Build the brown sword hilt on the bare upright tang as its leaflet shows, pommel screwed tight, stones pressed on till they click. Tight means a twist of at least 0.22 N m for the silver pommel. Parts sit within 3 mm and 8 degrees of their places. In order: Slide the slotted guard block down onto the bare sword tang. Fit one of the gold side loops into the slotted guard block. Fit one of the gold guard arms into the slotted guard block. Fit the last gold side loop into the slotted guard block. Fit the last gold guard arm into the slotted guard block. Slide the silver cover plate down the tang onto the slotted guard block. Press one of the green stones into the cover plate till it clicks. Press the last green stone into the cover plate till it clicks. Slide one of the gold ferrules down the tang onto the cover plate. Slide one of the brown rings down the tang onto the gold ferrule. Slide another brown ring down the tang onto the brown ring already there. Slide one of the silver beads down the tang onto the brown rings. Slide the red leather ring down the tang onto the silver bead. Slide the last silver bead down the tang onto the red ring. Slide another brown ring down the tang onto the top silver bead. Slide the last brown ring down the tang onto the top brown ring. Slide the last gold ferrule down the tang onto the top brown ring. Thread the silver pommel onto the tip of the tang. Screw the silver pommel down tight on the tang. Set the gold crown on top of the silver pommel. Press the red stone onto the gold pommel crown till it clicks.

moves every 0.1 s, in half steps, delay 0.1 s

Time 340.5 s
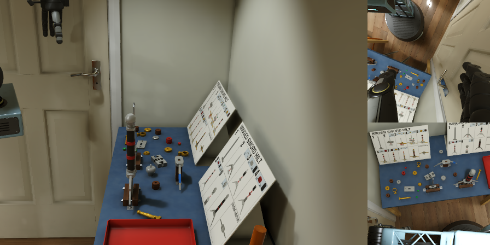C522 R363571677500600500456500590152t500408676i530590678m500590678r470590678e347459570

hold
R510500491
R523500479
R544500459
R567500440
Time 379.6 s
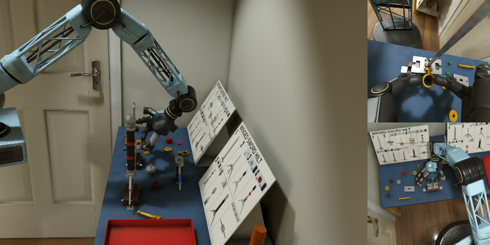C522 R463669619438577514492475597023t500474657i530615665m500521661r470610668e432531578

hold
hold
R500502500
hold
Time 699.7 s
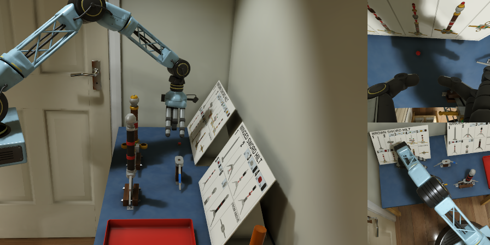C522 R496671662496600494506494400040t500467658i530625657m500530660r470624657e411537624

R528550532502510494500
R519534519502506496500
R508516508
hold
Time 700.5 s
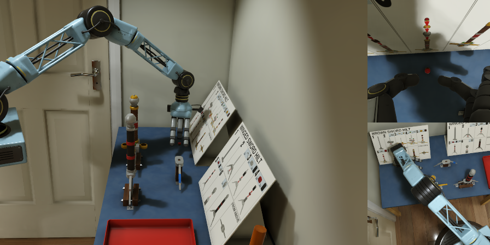C522 R502683669500600494498494400040t500467658i530625657m500530660r470624657e416550630

R498532500t500505500
R500532500t500505500m500495500
R500526500m500497500
R500520500t500503500
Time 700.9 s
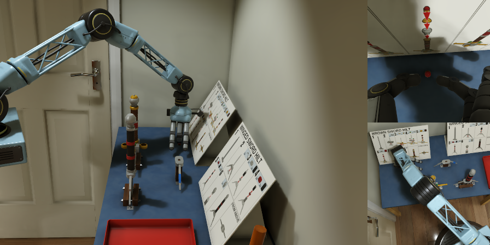C522 R502689669500600494497494400031t500472658i530625657m500526660r470624657e417553631

R500514498t500500499i500499501m500497499r500499501
R500512498t500499500i500500499m500499500r500500499
Rt500499500i500500499r500500499
Rt500502499i500498501m500497499r500498502
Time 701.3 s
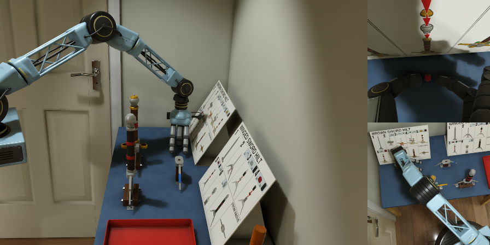C522 R502693669500600494497494400027t500473658i530624658m500523659r470624658e418555632

Rt500501500i500501499m500500501r500501499
Rt500502500i500501500
Rm500500501
Rt500505500m500496500
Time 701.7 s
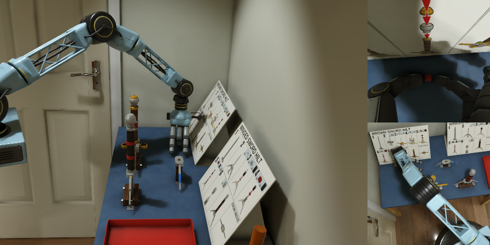C522 R502693669500600494497494400025t500474658i530625657m500522660r470622659e418555632

Rm500495500
Rt500505500m500495500
Rt500504500m500495500
Rt500503500m500495500
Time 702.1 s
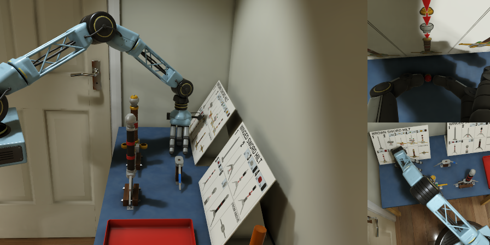C522 R502693669500600494497494400017t500478658i530625657m500518660r470619662e418555632

Rt500503500m500495500
Rt500504500m500495500
Rt500500499m500499499
Rt500501498i500497502m500496497r500503497
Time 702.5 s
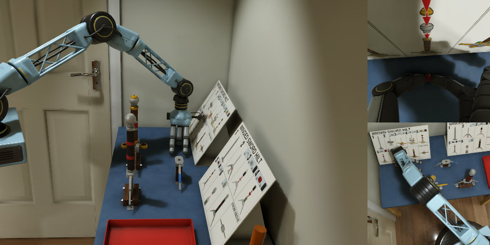C522 R502693669500600494497494400010t500481658i530625657m500514661r470619662e418555632

Rt500501498i500493506m500495497r500499501
Rt500503498i500492507r500496503
Rt500503499i500492506r500496503
R500494500i500492506r500496503
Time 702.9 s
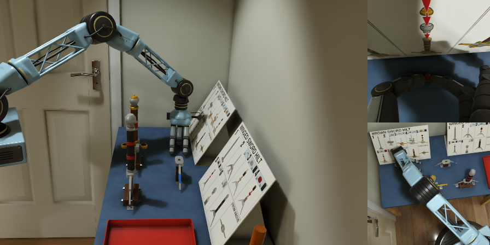C522 R502693669500600494497494400009t500481657i530619662m500513659r470615665e418555632

R500488500i500494505r500498501
R498474500t500503499i500492505m500496498
R498462496r500501499
R491438486i500496502
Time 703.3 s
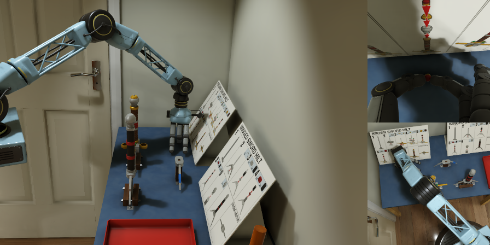C522 R502689669500600494497494400009t500481657i530609669m500513660r470607671e417554631

R482414475i500496502
R474392463i500495503
R467380456500500500500
R463376448i500495502
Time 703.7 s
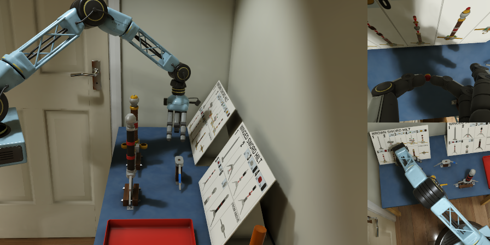C522 R498671663501600495497495400009t500481658i530603672m500513660r470606671e411540627

R459376446
R455380443
R452382441
R448384435
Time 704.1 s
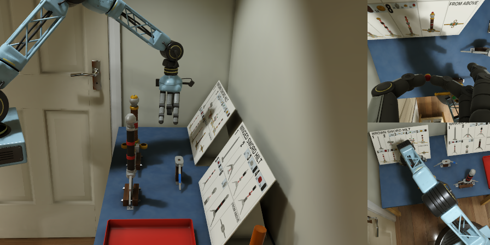C522 R489645652502600495497495400009t500481658i530599674m500513660r470606671e398519616

R444390431
R438398428
R431408424
R423424418
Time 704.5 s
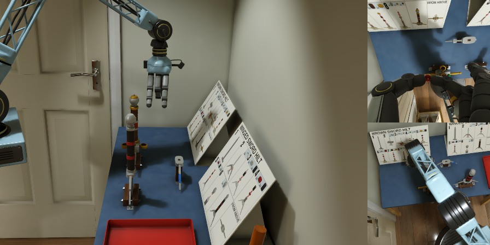C522 R477623638502600496497496400008t500481658i530599674m500513660r470606671e383502602

R417440417498498502500
R423460426
R434478438
R453494457
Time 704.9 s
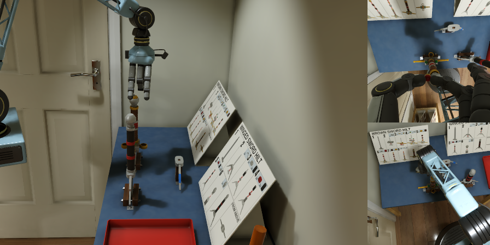C522 R461612622502600496497496400008t500481658i530599674m500513660r470606671e367490585

R468500472
R485502487
hold
hold
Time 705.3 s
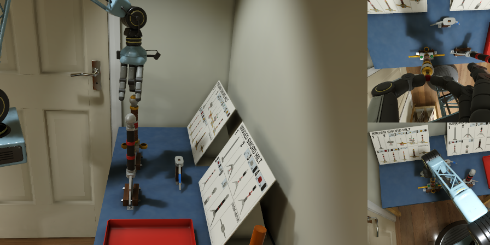C522 R455611617501600495497495400008t500481658i530599674m500513660r470606671e361487578

hold
R502504500498500502500
R502508500
R502510500
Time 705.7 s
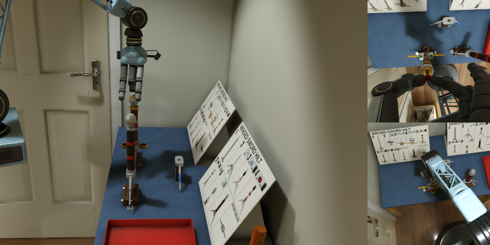C522 R455612617500600494497494400008t500481658i530599674m500513660r470606671e362487579

R500510500
R500508500
R500506500
R500504500
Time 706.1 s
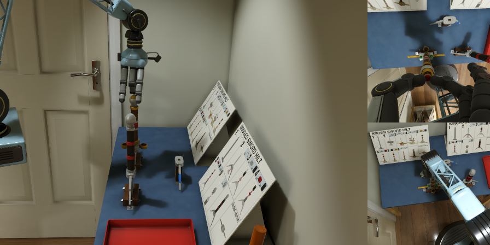C522 R455614618500600494497494400008t500481658i530599674m500513660r470606671e363488580

R500504500
R500506500
R500506500
hold
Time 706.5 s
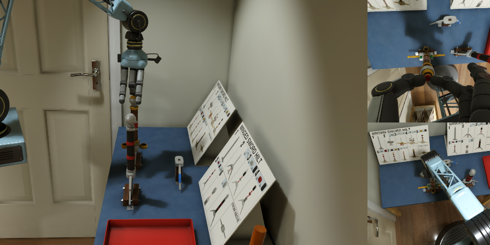C522 R455615618500600494497494400008t500481658i530599674m500513660r470606671e363488580

hold
hold
hold
R500502500t500505498i500501500m500493497
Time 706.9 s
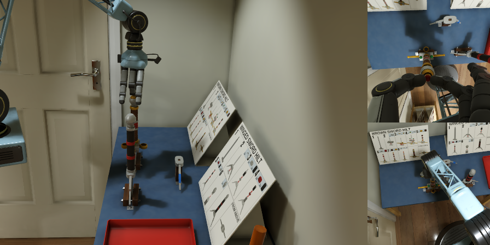C522 R455615617500600494497494400008t500481657i530599674m500513659r470606671e363488580

R500506500t500507496i500500501m500490495r500504497
R500508500i500498501m500489495r500503498
R500510500t500507497i500496502r500502498
R500512500i500496502
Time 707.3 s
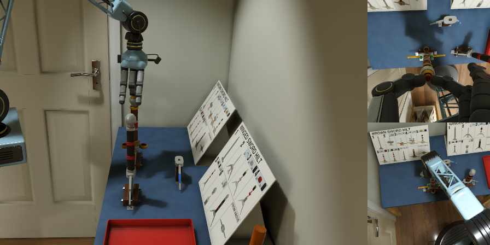C522 R455616618500600494497494400008t500482657i530599674m500513660r470606672e363488581

R500514500i500497501r500502498
R500516500
R500516498
R500518498
R500518498
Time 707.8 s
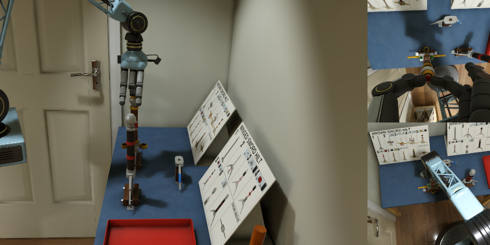C522 R455616618500600495497495400008t500482656i530595676m500514659r470602674e364488581

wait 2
R500514498
R500512498
R500506498
R500500498
R500496500
R500494500
R500492500
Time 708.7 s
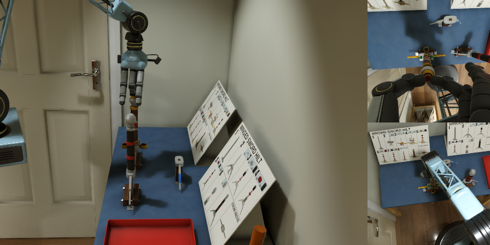C522 R455616617500600494497494400008t500482658i530595676m500513660r470602674e363488580

R500488500t500508496m500487493
hold
Rt500509495m500486491
hold
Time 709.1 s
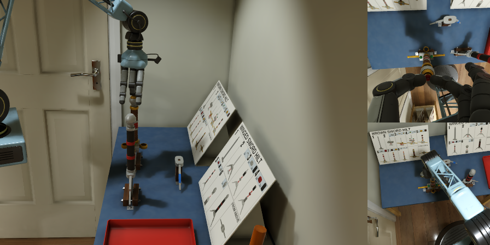C522 R455615618500600494497494400007t500482659i530595676m500512662r470602674e363488580

hold
Rt500505497m500492495r500503498
Rt500499500m500500499r500501500
Rm500501500
hold
Rt500498499m500502500
Ri500502499m500502500
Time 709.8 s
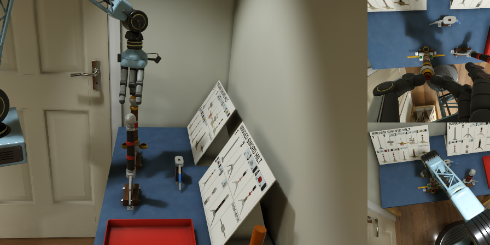C522 R455615617500600494497494400008t500481660i530595676m500513662r470602674e363488580

Rt500495498i500507497m500506499r500505497
Rt500493499i500515492m500509499r500513491
Rt500492499i500517490m500509498r500511493
Rt500496500i500516490m500506499r500514489
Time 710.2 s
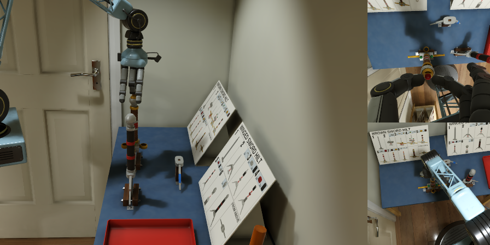C522 R455614618500600494497494400017t500478658i530601673m500518661r470607671e363488580

Rt500499500i500514491
Ri500510492r500509492
Ri500508494r500507494
Ri500505496
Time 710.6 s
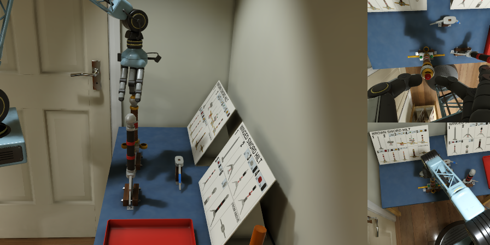C522 R455614618500600494497494400026t500474658i530618662m500523660r470619662e363488580

hold
hold
R500488500
R500474498
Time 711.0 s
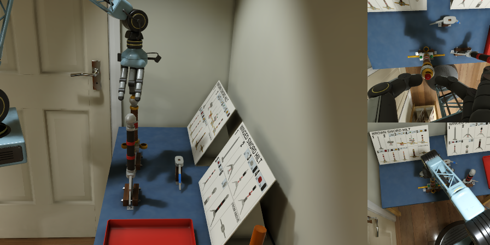C522 R455614618500600494497494400026t500474658i530625657m500524660r470624657e363488580

R496454496
R490436495
R475416487
R463404476
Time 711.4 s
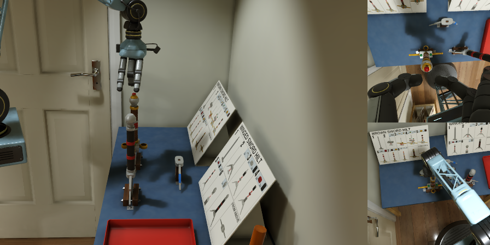C522 R454603617500600494497494400026t500474658i530625657m500524660r470624657e359486576

R452412471
R452430473
R463456480
R475474485
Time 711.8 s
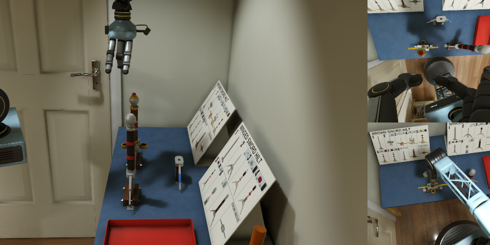C522 R445586611501600495497495400026t500474658i530625657m500524660r470624657e348483562

R488488493
hold
hold
hold
